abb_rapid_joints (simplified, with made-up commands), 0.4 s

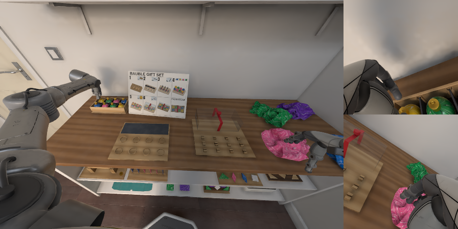R joints 52 108 -59 125 -106 45 -134, 477 -400 959, 0 0 -100, 100 0 0, 104, tips 9 -10 133, 25 112 135, 6 113 135, -11 113 131. L joints 58 69 -65 49 75 -44 30, 729 737 882, 1 1 -100, -86 -51 -1, 13, tips 16 -30 122, 18 -72 124, 7 -47 79, -11 -44 71. Torso joints 667. Base. Head 14 42. Camera 136 21 1373, 72 18 -67, 24 -97 0
T_ROB_R: MoveAbsJ [51.6,107.9,-58.8,124.8,-105.8,45.0,-134.2], v10, fine, tool0;
T_ROB_R: g_MoveTo 103.7;
T_ROB_R: Set_thumb [8.8,-10.0,133.1];
T_ROB_R: Set_index [24.9,112.3,134.9];
T_ROB_R: Set_middle [6.5,112.7,135.3];
T_ROB_R: Set_ring [-11.4,113.1,131.3];
T_ROB_L: MoveAbsJ [57.8,69.2,-64.8,48.6,75.3,-44.4,30.1], v10, fine, tool0;
T_ROB_L: g_MoveTo 13.5;
T_ROB_L: Set_thumb [16.2,-29.8,122.3];
T_ROB_L: Set_index [17.8,-71.7,124.0];
T_ROB_L: Set_middle [7.0,-47.1,79.4];
T_ROB_L: Set_ring [-10.5,-43.7,70.9];
Set_torso [667.2];
Set_base [0.0,0.0,0.0];
Set_head [14.0,42.0];

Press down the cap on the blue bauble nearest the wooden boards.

T_ROB_R: MoveAbsJ [51.6,107.8,-58.8,124.8,-105.9,45.0,-134.2], v10, fine, tool0;
T_ROB_R: Set_thumb [8.8,-9.9,133.1];
T_ROB_R: Set_index [24.9,112.2,134.9];
T_ROB_R: Set_ring [-11.4,113.0,131.4];
T_ROB_L: MoveAbsJ [58.6,72.3,-64.7,58.2,82.4,-43.5,17.9], v150, fine, tool0;
T_ROB_L: g_MoveTo 13.8;
T_ROB_L: Set_thumb [15.9,-29.8,122.3];
T_ROB_L: Set_index [17.9,-71.5,124.0];
T_ROB_L: Set_middle [7.0,-47.2,79.9];
T_ROB_L: Set_ring [-10.5,-43.7,71.2];
Set_base [0.0,-0.1,0.0];
